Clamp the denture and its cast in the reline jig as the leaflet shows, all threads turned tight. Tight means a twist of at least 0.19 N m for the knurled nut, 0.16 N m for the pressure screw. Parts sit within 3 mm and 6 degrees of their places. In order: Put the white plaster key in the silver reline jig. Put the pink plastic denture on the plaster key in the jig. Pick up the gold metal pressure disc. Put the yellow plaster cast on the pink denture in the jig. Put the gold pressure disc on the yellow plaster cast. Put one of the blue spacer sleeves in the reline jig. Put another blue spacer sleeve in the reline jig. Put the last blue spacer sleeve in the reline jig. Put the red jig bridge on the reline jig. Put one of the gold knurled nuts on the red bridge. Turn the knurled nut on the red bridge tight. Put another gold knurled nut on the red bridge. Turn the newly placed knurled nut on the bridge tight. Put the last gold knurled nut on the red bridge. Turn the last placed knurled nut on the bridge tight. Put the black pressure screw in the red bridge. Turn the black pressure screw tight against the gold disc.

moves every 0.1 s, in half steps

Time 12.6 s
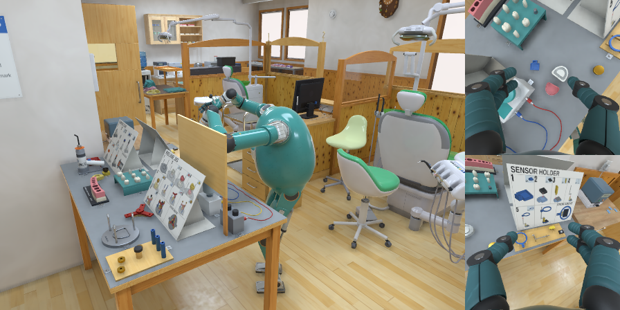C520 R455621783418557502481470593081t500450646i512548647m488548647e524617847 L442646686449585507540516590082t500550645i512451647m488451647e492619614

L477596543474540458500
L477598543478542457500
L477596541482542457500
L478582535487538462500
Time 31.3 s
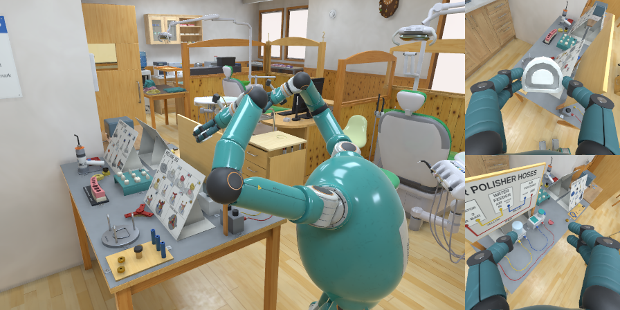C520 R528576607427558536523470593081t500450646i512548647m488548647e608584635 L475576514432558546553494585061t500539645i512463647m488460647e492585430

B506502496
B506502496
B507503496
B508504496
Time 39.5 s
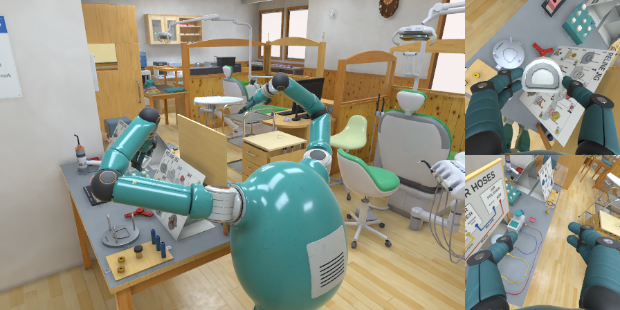C520 R518576617448557563558470575081t500450646i512548647m488548647e602584610 L410615552472585544536466587061t500539645i512463647m488460647e408600463

L443600500486456466500e494526509
L443598500484456470500
L441598501483456473500
L441602501481456473500
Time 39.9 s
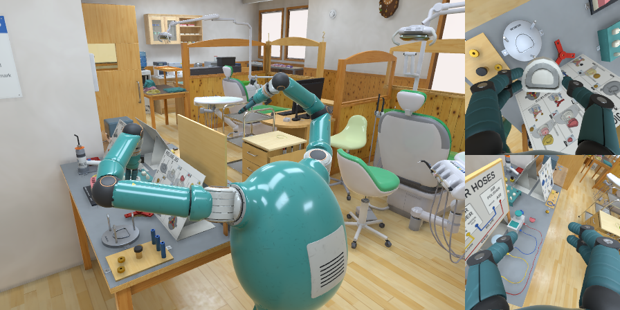C520 R518576617448557563559470575081t500450646i512548647m488548647e603584610 L396640552485596525492474596061t500539645i512463647m488460647e406607467

L443600498482454477500
L445596498480454479500
L451584499481460483500
L462568501484468489500
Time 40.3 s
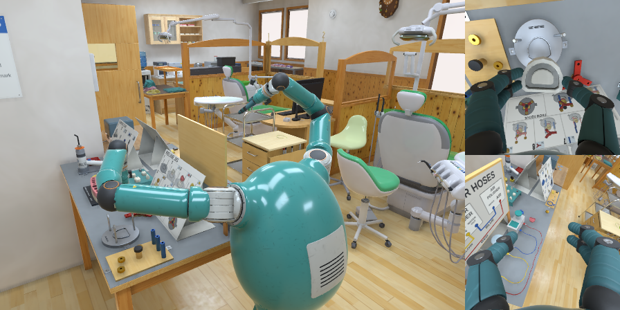C520 R518576617448557563559470575081t500450646i512548647m488548647e602584610 L384660551497600507458492590061t500539645i512463647m488460647e405615476

L474546501489478494500
L484528501493486497500
L492512499
L496506499498496500500
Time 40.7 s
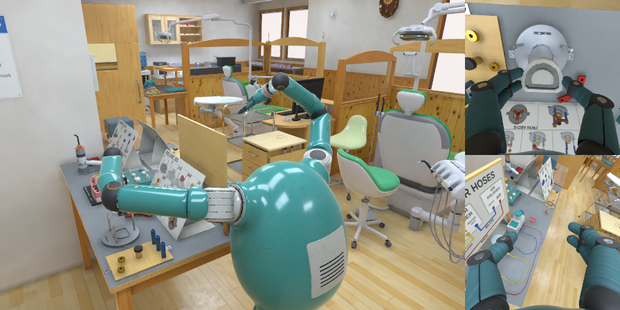C520 R518576617448557563559470575081t500450646i512548647m488548647e602584610 L380668551500600500447500585061t500539645i512463647m488460647e406618481

hold
hold
hold
hold
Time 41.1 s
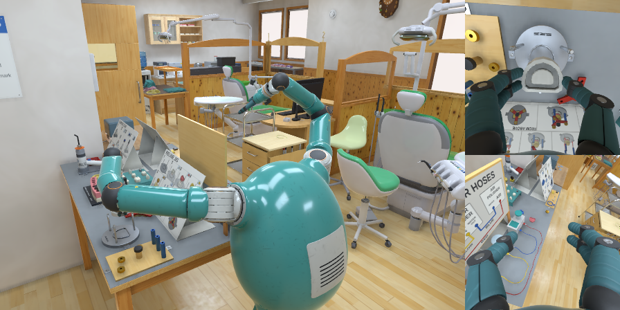C520 R518576617448557563558470575081t500450646i512548647m488548647e602584610 L380668551500600500446500584061t500539645i512463647m488460647e406619482

L500516498
L499536496500502500500
L497560494
L497572494502502498500
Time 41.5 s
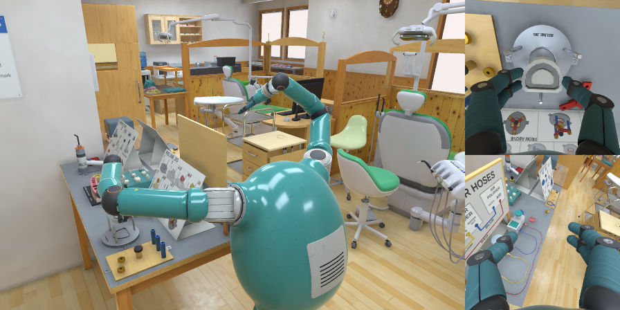C520 R518576617448557563558470575081t500450646i512548647m488548647e602584610 L379678550500600500447500585061t500539645i512463647m488460647e406622481

L497574496
L498564498
L500546498
L502528500
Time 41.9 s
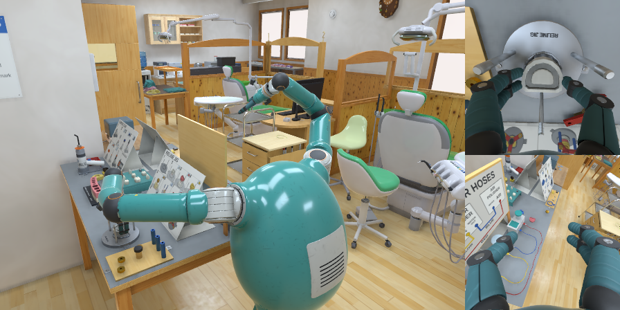C520 R518576617448557563558470575081t500450646i512548647m488548647e602584610 L379690550501600500447500585061t500539645i512463647m488460647e406628480

L502512500
L500506500
hold
hold
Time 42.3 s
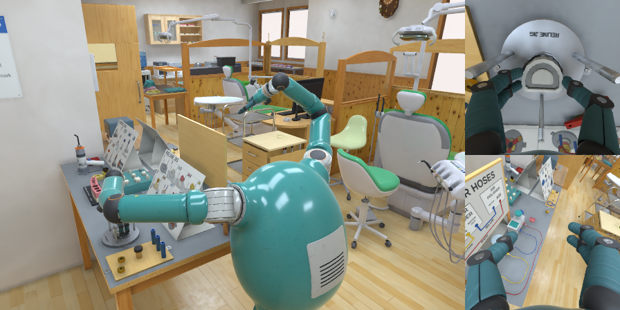C520 R518576617448557563559470575081t500450646i512548647m488548647e603584610 L379691550501600500447500585061t500539645i512463647m488460647e406629480

hold
L500500500
hold
L498502500
L498504500
L500506500
L500506500
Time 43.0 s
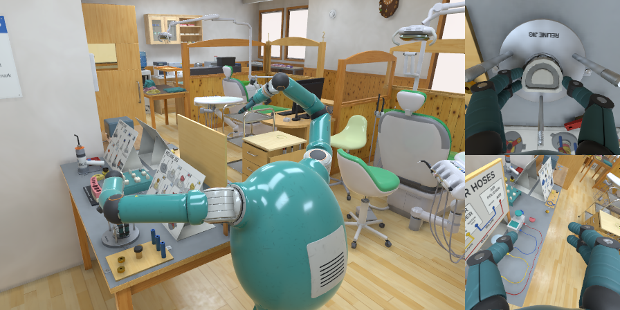C520 R518576617448557563558470575081t500450646i512548647m488548647e602584610 L379692550501600500448500585061t500539645i512463647m488460647e406629480

L500506500
L500508498
L500508500
hold
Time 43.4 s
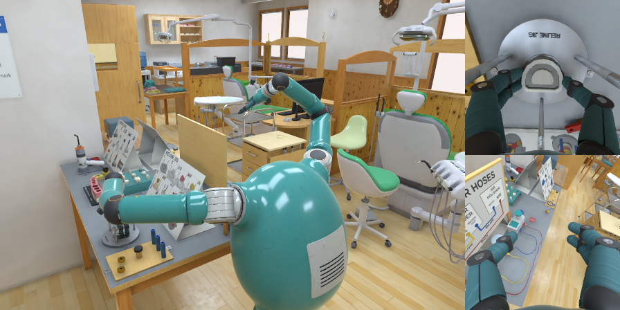C520 R518576617448557563558470575081t500450646i512548647m488548647e602584610 L379694550501600500447500585061t500539645i512463647m488460647e406630480

L500502500
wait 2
Lt500492499i500505500m500506500
Lt500499500i500500501m500500501
Lt500502500i500498500m500498500
Lt500503500i500497500m500497500
Lt500504500i500496500m500497500
Lt500507500i500492500m500493500
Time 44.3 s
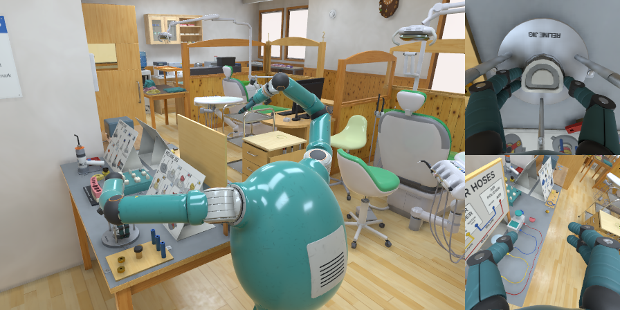C520 R518576617448557563558470575081t500450646i512548647m488548647e602584610 L379694550501600500448500585068t500543645i512459647m488457647e406630480

Li500492500
Lt500504500i500495500m500496500
Lm500500499
Lm500501500
L500488500
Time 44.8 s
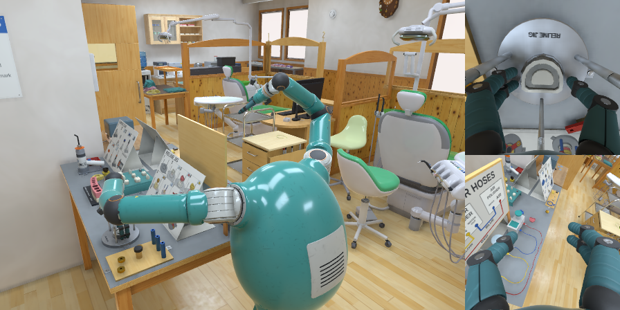C520 R518576617448557563559470575081t500450646i512548647m488548647e602584610 L379694550501600500447500585078t500548645i512453647m488453646e406630480

L500464500
L500432500
L500406500
L500388500500502500500
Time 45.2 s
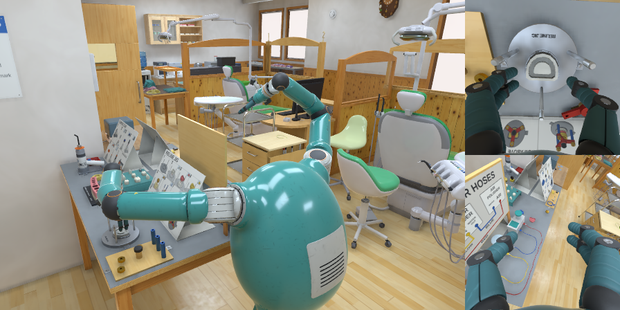C520 R518576617448557563559470575081t500450646i512548647m488548647e602584610 L379680550500600501448500585078t500548645i512453647m488453647e406624480

L504382501500504502500
L514384501505510505500
L527388501510522508500
L541394503517534513500
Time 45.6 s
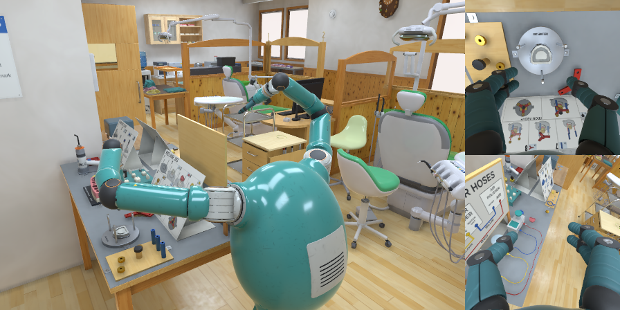C520 R518576617448557563559470575081t500450646i512548647m488548647e602584610 L382655550497600505455494589078t500548645i512453647m488453647e406613478

L555398502520544519500
L564400503522548522500
L566402504521550527500
L566402504520550529500
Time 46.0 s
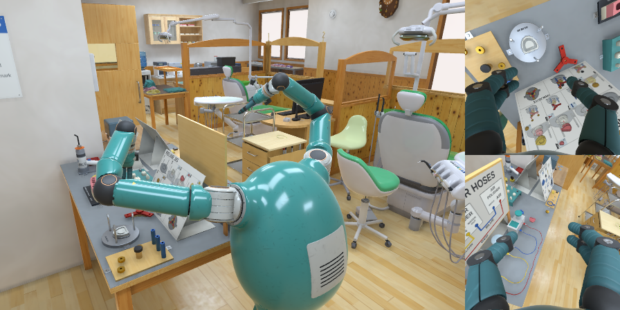C520 R518576617448557563558470575081t500450646i512548647m488548647e602584610 L395633551484596524491474596078t500548645i512453647m488453647e406605468

L566404504518550531500
L566404504516548534500
L564404505515546536500e510462488
L564404505514544540500e509464496
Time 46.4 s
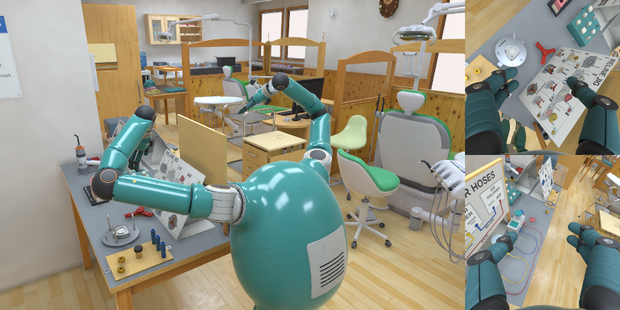C520 R518576617448557563559470575081t500450646i512548647m488548647e602584610 L409612553473586543534466588078t500548645i512453647m488453647e408598464

L564404505514542542500
L566406506512540545500
L566404506509540547500
L560412505506534546500
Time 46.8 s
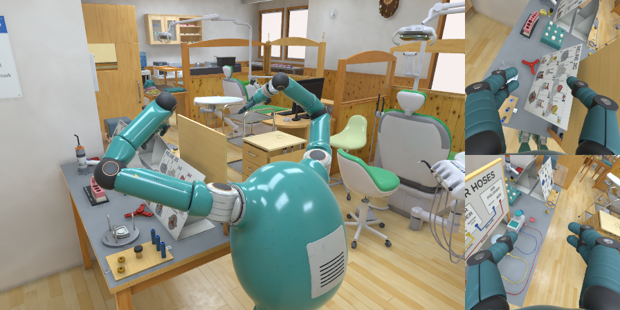C520 R518576617448557563559470575081t500450646i512548647m488548647e602584610 L423590554462570560568478569078t500548645i512453647m488453647e410591467

L550426505507526537500
L537444503505520530500
L525462502502512520500
L514480501500506512500
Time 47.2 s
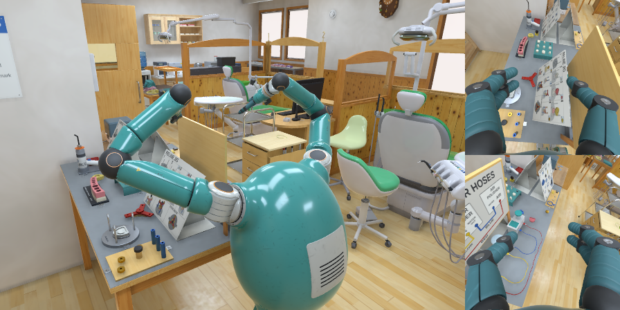C520 R518576617448557563559470575081t500450646i512548647m488548647e602584610 L431577555457558569582493557078t500548645i512453647m488453647e412586472

L504492501
L500498500
hold
hold
B498499502
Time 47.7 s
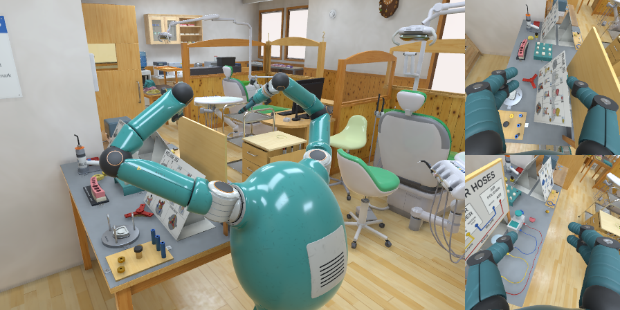C520 R518576617448557563558470575081t500450646i512548647m488548647e602584610 L432576555456557569582495556078t500548645i512453647m488453647e413585473

B493496509
B485492520
B477488530
B470484540
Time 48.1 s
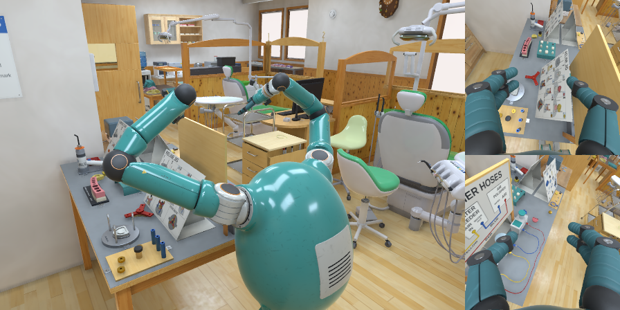C520 R517576613445558560554470578081t500450646i512548647m488548647e602584611 L434577547453558567579495561078t500548645i512453647m488453647e420585463

B463480549
B457477557
B453473563
B449470569
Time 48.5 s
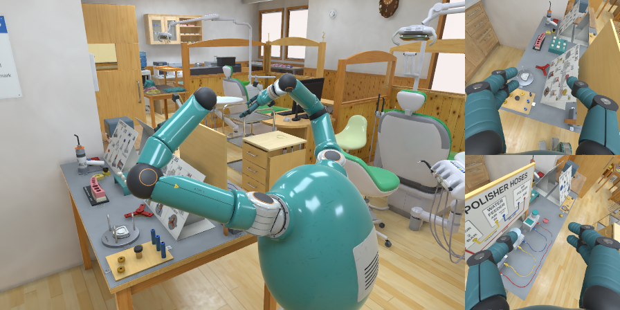C520 R517576599435558550541470586081t500450646i512548647m488548647e601584611 L446576520442558558568495573078t500548645i512453647m488453647e446585436

B446468574
B443467577
B442466579
B442466580
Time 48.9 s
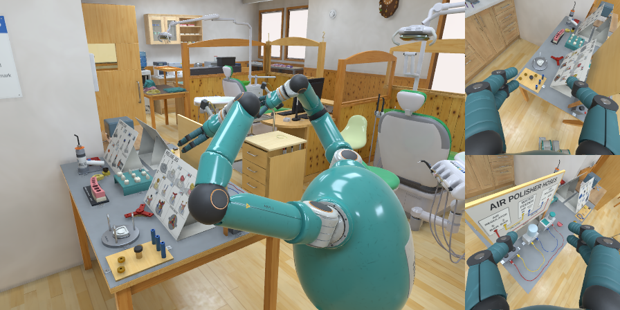C520 R521576584427558536522470593081t500450646i512548647m488548647e599584612 L467576492432557545552495585078t500548645i512453647m488453647e489585406

B442466579
L499500504500502500500 B443467577
B446468573
L498500502500500500500 B450471569
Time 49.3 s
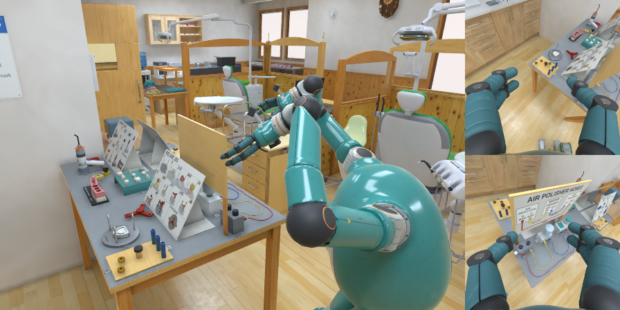C520 R529576564420557516498470595081t500450646i512548647m488548647e598584613 L502576462422557527529495596078t500548645i512453647m488453647e539585386

L496502503 B454474562
B460477555
B466481547
B472485538
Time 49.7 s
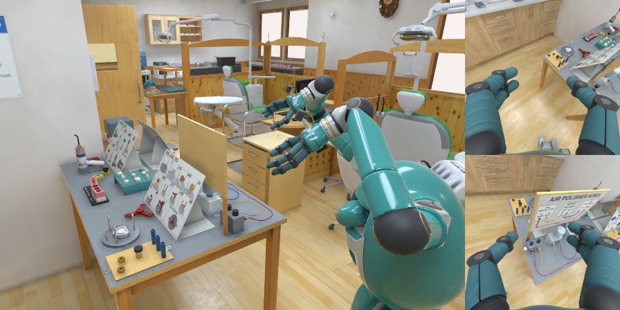C520 R537576554418557502481470594081t500450646i512548647m488548647e596584613 L527576448419557513512495599078t500548645i512453647m488453647e577585379

B479489528
B486493518
B494497508
hold
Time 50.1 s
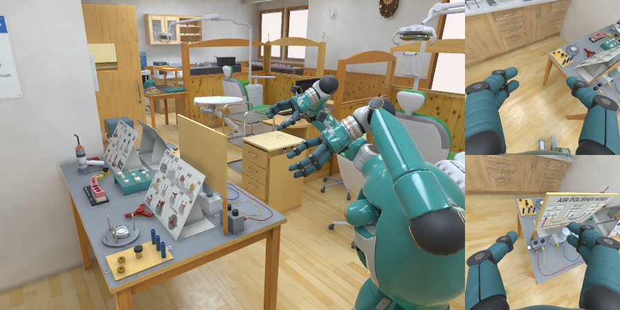C520 R541576551418557497476470592081t500450646i512548647m488548647e596584613 L537576444418557508506495600078t500548645i512453647m488453647e590585378

hold
hold
hold
hold
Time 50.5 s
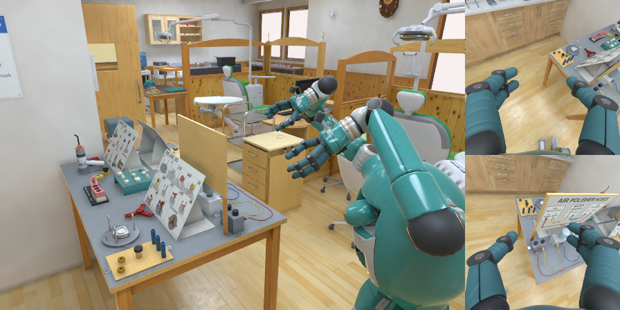C520 R540576550418557497476470592081t500450646i512548647m488548647e596584613 L536576444418557508506495600078t500548645i512453647m488453647e590585378

hold
hold
hold
B500499496
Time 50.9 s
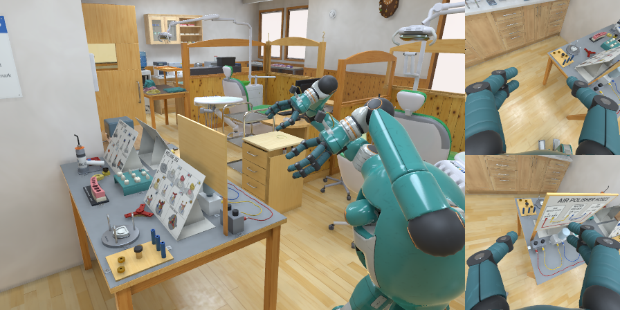C520 R540576550418557497476470592081t500450646i512548647m488548647e596584613 L536576444418557508506495600078t500548645i512453647m488453647e590585379

B501496489
B502493480
B502490472
B502487464
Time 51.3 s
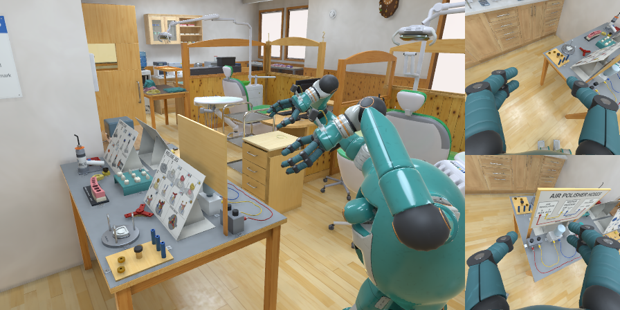C520 R542576559418557502481470593081t500450646i512548647m488548647e602584618 L533576453419557513511495599078t500548645i512453647m488453647e583585384

B502484457
B503481449
B503479443
B503477437
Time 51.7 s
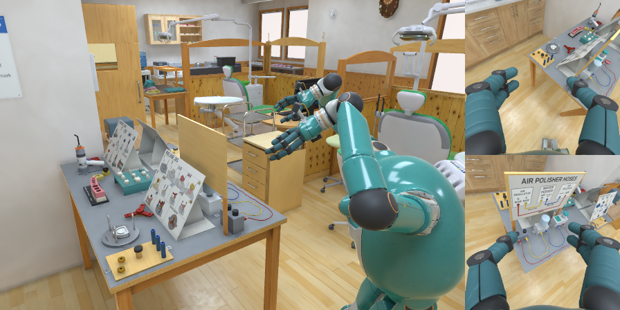C520 R551576578419557512493470595081t500450646i512548647m488548647e620584632 L528576474421557523524495597078t500548645i512453647m488453647e567585403

B504476432
B504474427
B504472423
B504471421
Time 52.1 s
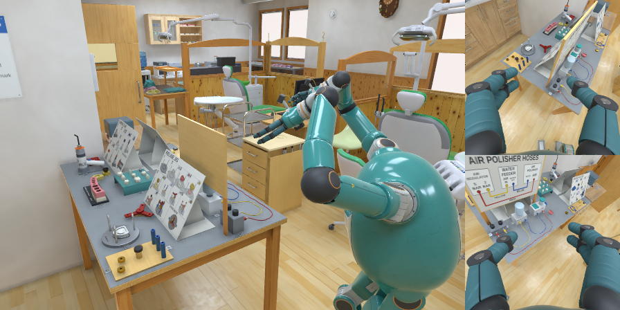C520 R573576612424557531516470594081t500450646i512548647m488548647e650584646 L526576516429557541546494588078t500548645i512453647m488453647e548585434

B504471419
B503470418
B503470418
B504470418
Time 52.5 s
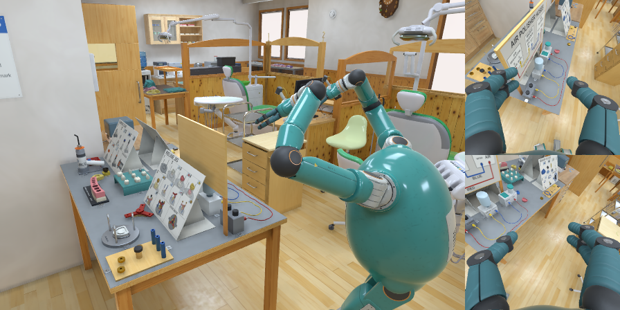C520 R603576640434557548538470587081t500450646i512548647m488548647e686584654 L534576559441557557567495574078t500548645i512453647m488453647e536585474

B504471420
B504472422
B503473426
B503475430
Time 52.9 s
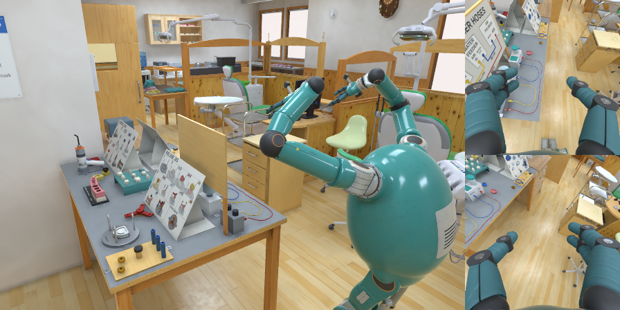C520 R638576659447557563558470576081t500450646i512548647m488548647e722584653 L552576596456557569582495557078t500548645i512453647m488453647e533585513

B503477435
B503479440
L498500498 B503481446
B503483454
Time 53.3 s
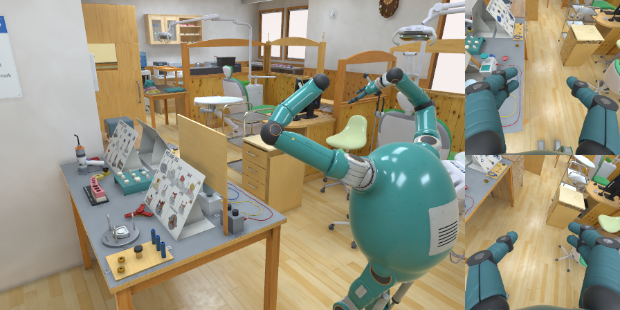C520 R667576667460557571571470564081t500450646i512548647m488548647e749584646 L571576622470557576591495541078t500548645i512453647m488453647e538585543

B503486462
B502489469
B501492476
B501495485
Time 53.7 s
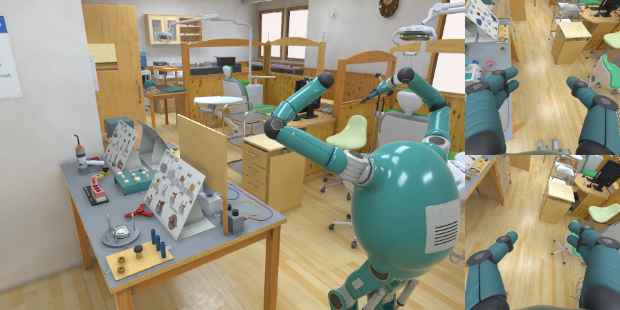C520 R684576670467557575577470557081t500450646i512548647m488548647e762584640 L584576634477557579595495531078t500548645i512453647m488453647e542585559

hold
hold
hold
hold
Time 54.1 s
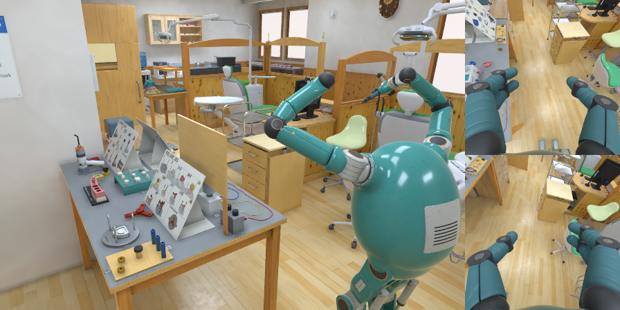C520 R685576669468557575577470556081t500450646i512548647m488548647e764584640 L584576635478557579595495530078t500548645i512453647m488453647e543585561

hold
hold
hold
hold
B501500501
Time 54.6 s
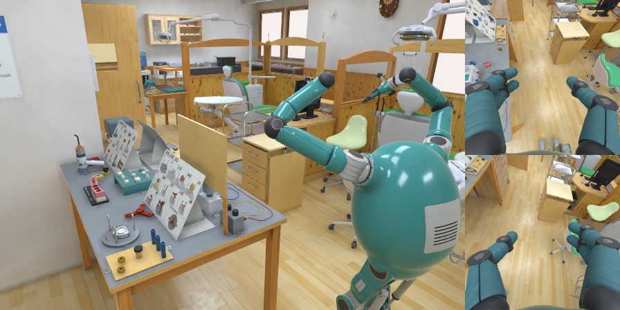C520 R685576669468557575577470556081t500450646i512548647m488548647e764584640 L584576635478557579595495530078t500548645i512453647m488453647e543585561

B505498505
B511495512
B518493519
B525491526
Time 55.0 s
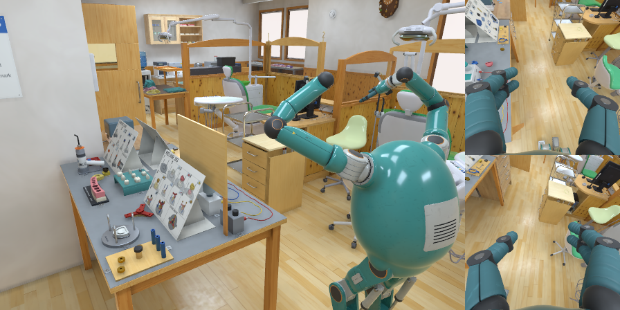C520 R681576674465557574575470558081t500450646i512548647m488548647e761584647 L582576636475557578594495533078t500548645i512453647m488453647e543585561

B531489532
B536487538
B541485544
B546484549
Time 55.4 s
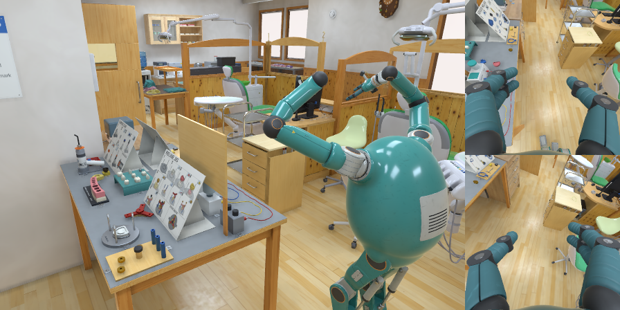C520 R669576688458557571570470565081t500450646i512548647m488548647e749584673 L574576641468557576591495542078t500548645i512453647m488453647e542585563

B551483554
B555481558
B559480562
B562479566
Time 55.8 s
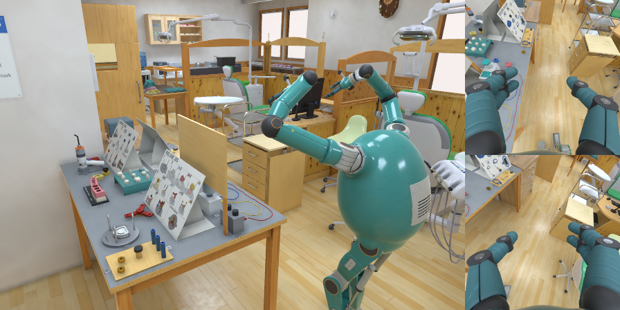C520 R641576713446557561556470577081t500450646i512548647m488548647e725584709 L557576648454557568581495559078t500548645i512453647m488453647e540585565

B565479569
B567478570
B568478571
B569478573
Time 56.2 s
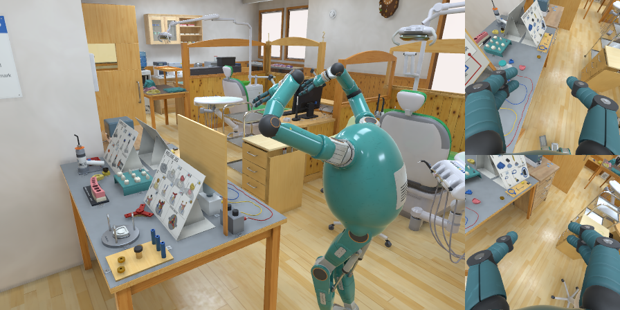C520 R605576733434557548538470587081t500450646i512548647m488548647e688584747 L536576652441557557567495574078t500548645i512453647m488453647e537585567

B570478573
B569477572
B568478571
B566478570
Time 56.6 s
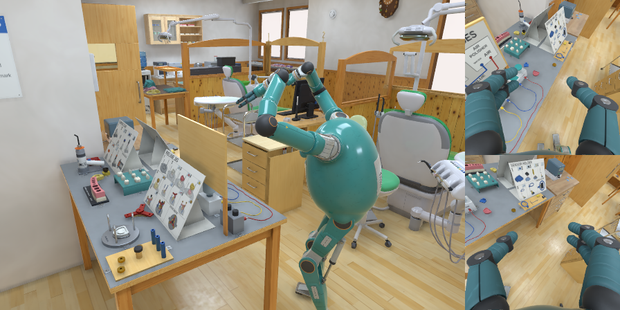C520 R569576744426558535521470593081t500450646i512548647m488548647e641584777 L517576652431557545551495586078t500548645i512453647m488453647e534585569

B564479567
B561480564
B557481561
B553482557
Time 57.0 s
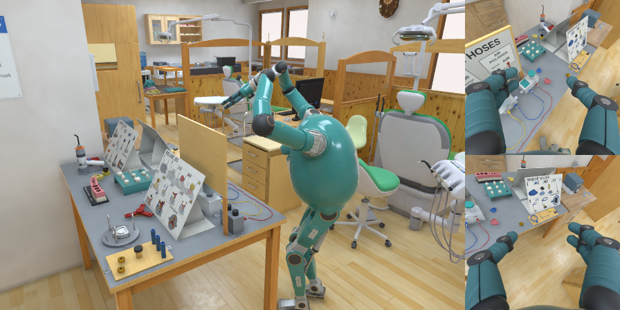C520 R525576749420558518500470595081t500450646i512548647m488548647e595584795 L495576647423557528531495595078t500548645i512453647m488453647e531585569

B549483552
B544484547
B539486541
B534488536
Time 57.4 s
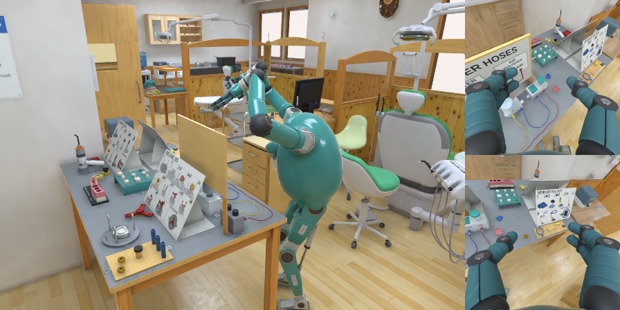C520 R497576746418558506486470594081t500450646i512548647m488548647e560584802 L482576641420557517517495598078t500548645i512453647m488453647e529585569

B528490529
B521492523
B515494517
B509496510
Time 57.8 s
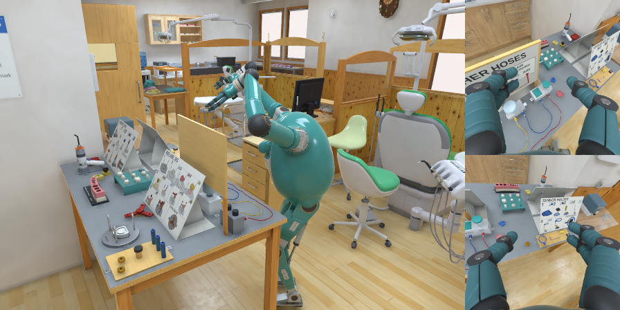C520 R483576743418558500479470593081t500450646i512548647m488548647e541584804 L476576637419557511509495599078t500548645i512453647m488453647e528585569

hold
hold
hold
hold
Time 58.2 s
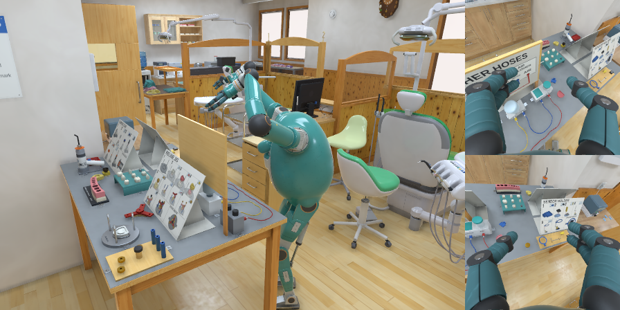C520 R482576743418557499478470593081t500450646i512548647m488548647e540584804 L476576636419557510509495599078t500548645i512453647m488453647e528585569

hold
L494518509495502495500t500499500i500501500m500501500
L489540520490506490500t500498500
L481564532487510484500t500493500i500504500m500505500
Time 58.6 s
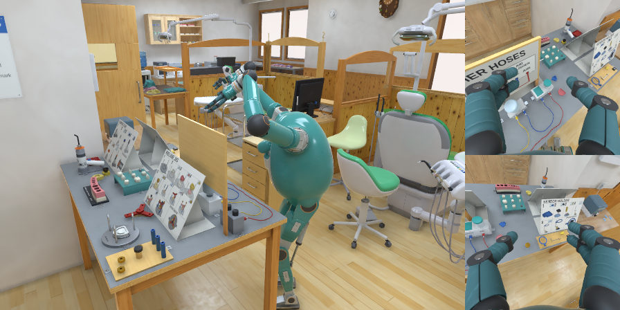C520 R482576743418557499478470593081t500450646i512548647m488548647e540584804 L475580638421561510511498599077t500548645i512453647m488454647e526586571

L477580541482512481500t500499500i500501500m500501500
L474588545482514479500t500495500i500504500m500505500
L474588545482516477500t500501500i500501500m500500499
L473590544482516477500m500500499
